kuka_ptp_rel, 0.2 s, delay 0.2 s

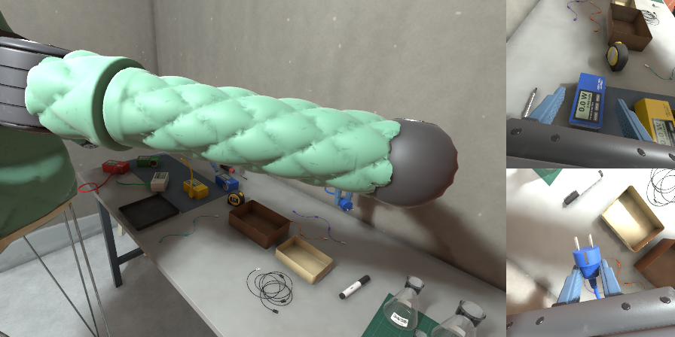R joints 76 80 -91 95 83 -82 -22, 664 -695 202, -9 -8 -99, -63 78 0, 28. L joints 52 12 -58 63 -83 76 -80, 856 -121 93, -29 -72 -64, -93 38 -1, 80. Torso joints 829. Base. Camera -175 -730 674, 82 36 -44, 43 -90 7

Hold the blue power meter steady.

R: PTP_REL {A1 0.03, A2 -1.75, A3 0.43, A4 3.66, A5 -1.87, A6 -0.43, A7 -6.13}
R: GRIP(0.0)
L: PTP_REL {A1 0.05, A2 -0.05, A3 -0.02, A4 0.03, A5 -0.03, A6 -0.01, A7 0.11}
